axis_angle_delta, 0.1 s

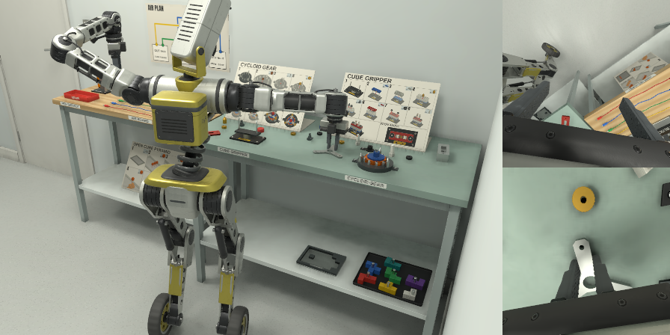R 363 -510 14, 0 0 -100, -22 -98 0, 21. L 285 425 317, 0 0 -100, 91 41 0, 110. Base. Camera -1472 -601 778, 88 22 -43, 24 -97 0

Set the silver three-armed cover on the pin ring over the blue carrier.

right position: 0.0 0.0 0.8; gripper: 0.0
base: 0.0 0.0 0.0
